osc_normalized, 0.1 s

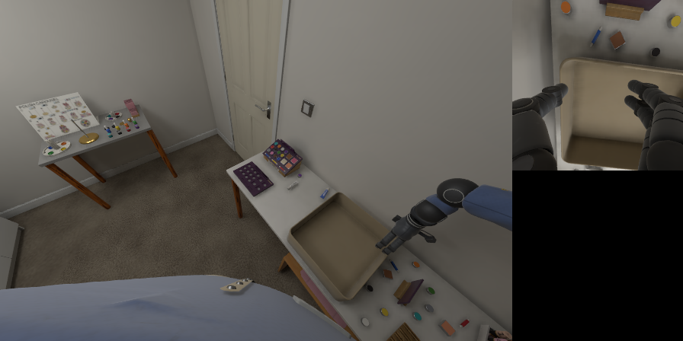R 578 -464 171, 0 -4 -100, -85 52 -2, 103, tips 0 -63 176, 15 62 178, -15 61 178. Base. Camera 129 15 967, 61 22 -76, 33 -95 -1

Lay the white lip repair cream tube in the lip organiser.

[0.078, 0.127, -0.002, 0.000, 0.000, 0.000, -0.35, 0.000, 0.000, 0.000, 0.000, 0.000, 0.000, 0.000, 0.000, 0.000, 0.000, 0.000, 0.000]
